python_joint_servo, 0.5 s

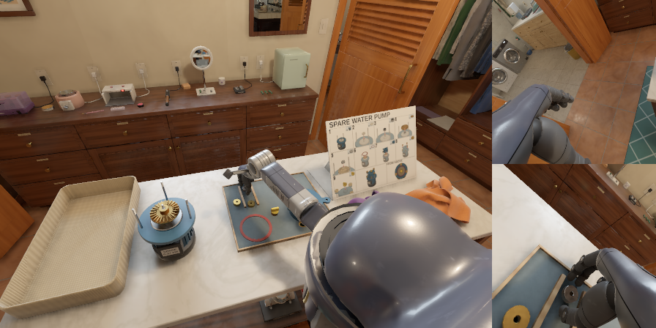R joints 66 45 -62 69 30 -58 16, 544 -469 23, 0 0 -100, 91 -41 0, 37, tips 15 21 124, 24 73 125, 6 73 125, -10 40 66, -21 40 60. L joints 95 86 -59 113 76 -90 33, 379 442 316, 0 0 -100, -94 -35 -1, 96, tips 15 12 123, 21 -106 124, 4 -106 125, -13 -107 122, -28 -104 102. Torso joints 643. Base. Head -43 40. Camera 79 -41 660, 57 -53 -63, -68 -73 0
right.servo_j([1.150, 0.789, -1.082, 1.196, 0.520, -1.009, 0.276])
right.gripper.move(0.037)
right.move_thumb(0.015, 0.021, 0.124)
right.move_index(0.024, 0.073, 0.125)
right.move_middle(0.006, 0.073, 0.125)
right.move_ring(-0.010, 0.040, 0.066)
right.move_little(-0.021, 0.040, 0.060)
left.servo_j([1.653, 1.509, -1.032, 1.964, 1.327, -1.571, 0.577])
left.gripper.move(0.096)
left.move_thumb(0.015, 0.012, 0.123)
left.move_index(0.021, -0.106, 0.124)
left.move_middle(0.004, -0.106, 0.125)
left.move_ring(-0.013, -0.107, 0.122)
left.move_little(-0.028, -0.104, 0.102)
torso.move(0.643)
base.move(0.000, 0.000, 0.000)
head.move(-0.745, 0.700)

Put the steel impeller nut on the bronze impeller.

right.servo_j([1.150, 0.788, -1.082, 1.191, 0.518, -1.004, 0.276])
right.gripper.move(0.026)
right.move_thumb(0.015, 0.027, 0.124)
right.move_index(0.024, 0.068, 0.125)
right.move_middle(0.006, 0.066, 0.125)
left.servo_j([1.650, 1.510, -1.033, 1.963, 1.326, -1.571, 0.579])
